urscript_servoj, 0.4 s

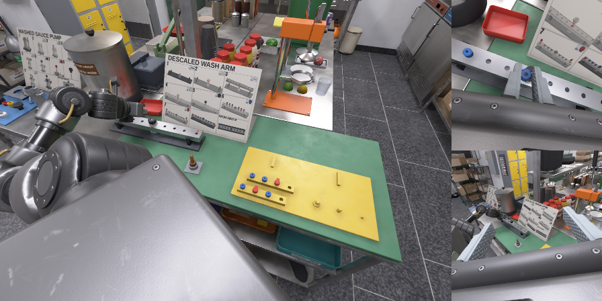R joints 111 38 -55 143 -40 -11 -47, 325 11 581, 20 97 -10, 97 -19 15, 110. L joints -48 43 74 114 -63 -34 -88, 253 753 147, 56 50 -66, 66 -75 0, 17. Torso joints 818. Base. Head 50 49. Camera 100 60 631, 42 50 -75, 76 -64 0
servoj([1.9324, 0.6675, -0.9525, 2.4991, -0.7043, -0.1934, -0.8201]) # right
rq_move(0) # right
servoj([-0.8354, 0.7475, 1.2875, 1.9950, -1.1015, -0.5978, -1.5362]) # left
rq_move(215) # left
set_torso([0.818])
set_base([0.000, 0.000, 0.0000])
set_head([0.8702, 0.8517])

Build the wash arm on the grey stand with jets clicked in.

servoj([-0.7922, 0.7060, 1.2399, 1.8477, -0.9560, -0.7560, -1.5809]) # left
rq_move(255) # left
set_base([0.000, 0.000, 0.0003])
